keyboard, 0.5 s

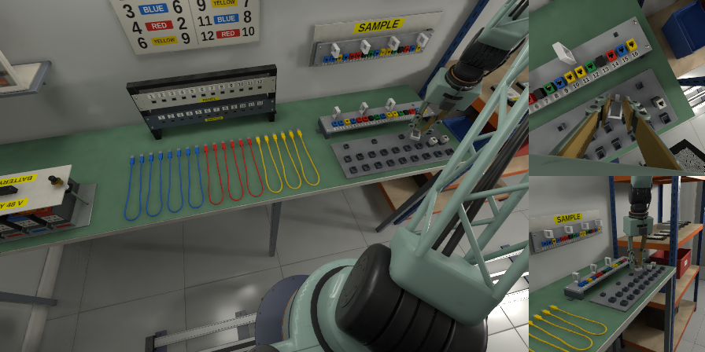R 603 673 660, 5 99 13, 92 0 -40, 31. Base. Camera 1579, 0 84 55, 100 0 0

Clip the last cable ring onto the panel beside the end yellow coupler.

> a1 r9 w3 q19 x8
